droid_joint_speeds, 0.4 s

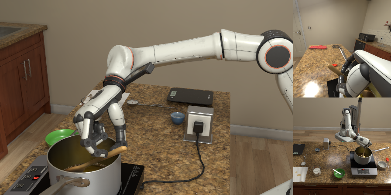R joints -48 27 76 32 89 -83, 290 596 206, -54 8 -84, -14 97 18, 2, tips 25 49 154, 26 79 157, 9 64 89, -15 61 79, -31 60 72. Torso joints 469. Camera -383 919 696, 77 -50 -40, -54 -84 2

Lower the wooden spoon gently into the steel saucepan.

[-0.01, -0.01, 0.08, 0.04, -0.06, -0.03, 1.00, 0.000, 0.000, 0.000, 0.000, 0.000, 0.000, 0.000, 0.000, 0.000, 0.000, 0.000, 0.000, 0.000, 0.000, 0.000, 0.000]
